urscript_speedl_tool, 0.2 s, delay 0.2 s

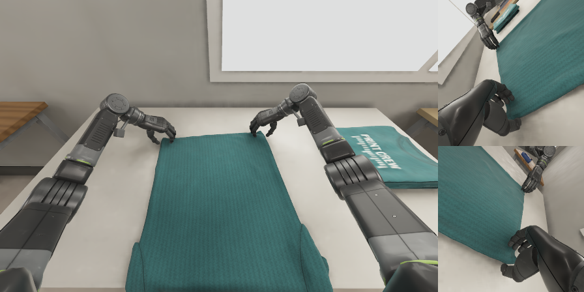R 194 483 500, 0 99 10, -100 0 4, 40, tips 15 19 124, 21 75 125, 4 74 125, -13 75 122, -27 77 109. L -240 484 458, 1 100 10, -98 3 -18, 41, tips 15 -19 124, 21 -74 125, 4 -74 125, -13 -75 122, -28 -77 109. Base. Head 0 42. Camera 1307, 0 75 66, 100 0 0

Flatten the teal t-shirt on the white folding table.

speedl(in_tool([0.002, 0.001, 0.014, 0.00, 0.00, 0.00]), a=5) # right
rq_move(148) # right
set_thumb([0.000, 0.000, 0.000]) # right
set_index([0.000, 0.000, 0.000]) # right
set_middle([0.000, 0.000, 0.000]) # right
set_ring([0.000, 0.000, 0.000]) # right
set_little([0.000, 0.000, 0.000]) # right
speedl(in_tool([0.004, -0.001, 0.008, 0.00, 0.00, 0.00]), a=5) # left
rq_move(146) # left
set_thumb([0.000, 0.000, 0.000]) # left
set_index([0.000, 0.000, 0.000]) # left
set_middle([0.000, 0.000, 0.000]) # left
set_ring([0.000, 0.000, 0.000]) # left
set_little([0.000, 0.000, 0.000]) # left
set_base([0.000, 0.000, 0.00])
set_head([0.00, 0.00])
